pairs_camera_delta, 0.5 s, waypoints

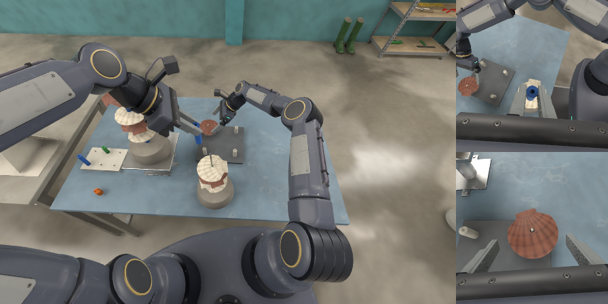R -66 -147 927, -61 45 65, -2 -83 56, 110. L -82 -62 481, 59 32 74, 24 81 -54, 17. Base. Camera 770, 0 -56 -83

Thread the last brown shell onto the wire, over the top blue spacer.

R: position x=+0 y=+0 z=+0 | L: position x=+29 y=+13 z=+16 rotation rx=-0.1 ry=+0.6 rz=+0.1 grip=-6 | base forward=+0 left=+0 turn_left=+0.0
